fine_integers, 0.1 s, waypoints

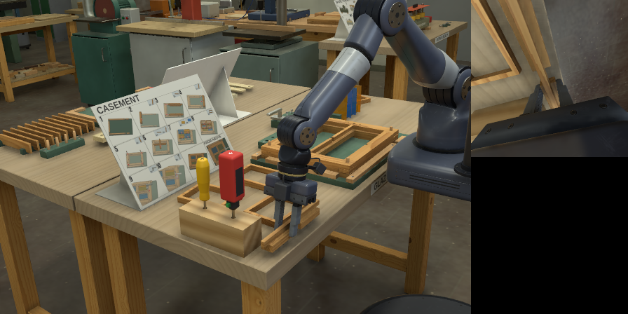R 237 560 35, 1 21 -98, -100 1 0, 29. Base. Camera -321 1456 642, 57 -73 -38, -80 -60 -4
23695,56004,3537,-20971,21195,2169,2916,0,0,0

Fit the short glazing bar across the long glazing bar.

17612,56069,3958,-20976,21219,2227,0,6,48,-2
